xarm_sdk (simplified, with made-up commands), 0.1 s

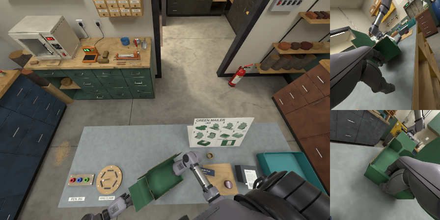R 153 -101 36, -1 11 -99, -10 99 11, 6, tips 16 38 124, 21 58 124, 5 58 125, -12 43 56, -28 40 51. L 152 252 69, 5 -47 -88, -9 88 -47, 67, tips 15 -6 125, 24 -89 125, 5 -88 125, -11 -40 65, -27 -37 59. Base. Camera 217 -29 973, 41 -21 -89, -46 -89 0
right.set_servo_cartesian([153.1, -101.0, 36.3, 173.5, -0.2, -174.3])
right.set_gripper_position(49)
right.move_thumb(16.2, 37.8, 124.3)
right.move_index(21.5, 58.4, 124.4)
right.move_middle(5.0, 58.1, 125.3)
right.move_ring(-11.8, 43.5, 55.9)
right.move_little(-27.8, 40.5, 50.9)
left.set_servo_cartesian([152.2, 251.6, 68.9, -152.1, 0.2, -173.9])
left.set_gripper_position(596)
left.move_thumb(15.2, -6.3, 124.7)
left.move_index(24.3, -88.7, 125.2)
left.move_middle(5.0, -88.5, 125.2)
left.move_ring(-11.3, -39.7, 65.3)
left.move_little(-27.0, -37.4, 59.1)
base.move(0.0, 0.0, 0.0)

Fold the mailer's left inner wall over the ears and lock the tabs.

right.set_servo_cartesian([152.3, -98.2, 36.3, 173.0, 0.1, -174.3])
right.set_gripper_position(0)
right.move_thumb(17.1, 47.7, 121.2)
right.move_index(21.5, 54.1, 123.0)
right.move_middle(5.0, 56.0, 124.6)
right.move_ring(-11.8, 43.0, 56.3)
right.move_little(-27.6, 40.6, 50.8)
left.set_servo_cartesian([152.0, 251.5, 69.0, -152.1, 0.2, -173.9])
left.set_gripper_position(618)
left.move_thumb(15.3, -4.2, 124.6)
left.move_index(24.2, -89.6, 125.7)
left.move_middle(5.0, -88.8, 125.3)
left.move_ring(-11.3, -39.8, 65.9)
left.move_little(-27.0, -37.5, 60.0)
base.move(0.0, 0.1, 0.0)
